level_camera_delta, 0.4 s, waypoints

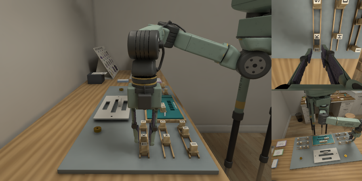R 19 263 416, 0 100 0, 100 0 -2, 28. Base. Camera 340, 0 30 95, 100 2 0

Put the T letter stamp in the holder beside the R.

R500521501 B500500500
